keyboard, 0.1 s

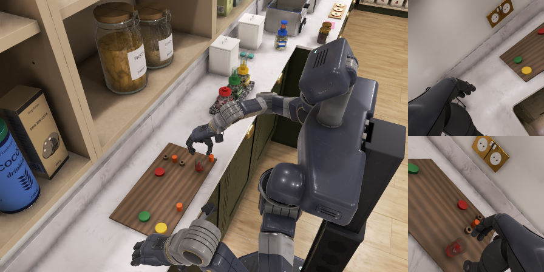R -15 941 918, 1 100 0, -98 1 20, 45, tips 15 17 125, 24 77 125, 6 77 126, -10 40 66, -22 40 59. L -103 788 386, 0 100 0, 90 0 -44, 96, tips 15 12 123, 21 -106 124, 4 -106 125, -13 -107 122, -28 -104 102. Base. Camera 1047, 0 68 73, 100 0 0

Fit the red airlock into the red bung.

R> a2 f1 s5
